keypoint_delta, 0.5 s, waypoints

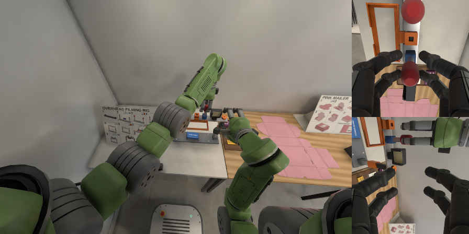R 224 418 333, 6 50 86, 1 -87 50, 45, tips 18 -31 147, 18 31 147, -18 31 147, -18 -30 147. L 160 517 498, -1 100 0, 6 0 100, 25, tips 18 20 146, 18 -20 147, -18 -21 147, -18 21 147. Base. Camera 1668, 0 77 64, 100 0 0

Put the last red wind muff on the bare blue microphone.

R500500500500504498500496502t500501500i500500500m500500500r500500500 L500518500502501517500501484t500509501i500491500m500499498r500501498 B500500500
